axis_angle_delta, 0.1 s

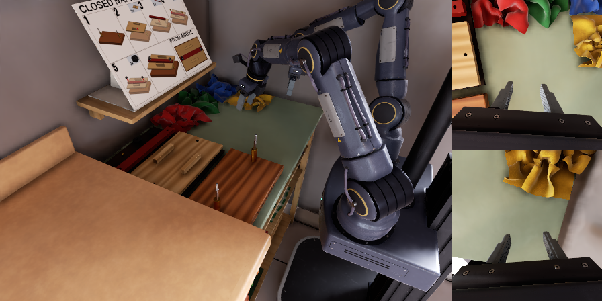R 439 -384 106, 10 2 -100, 24 -97 1, 60. L 533 -115 142, 30 -10 -95, -27 -96 2, 50. Base. Camera 161 797 680, 35 -71 -61, -89 -45 1

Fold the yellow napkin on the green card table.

right position: -3.3 -1.4 -0.3; rotation: -0.15 0.70 0.70 7.0; gripper: 5.9
left position: -0.5 -3.7 -1.0; rotation: -0.07 -0.05 -1.00 6.8; gripper: 4.8
base: 0.0 0.0 0.0
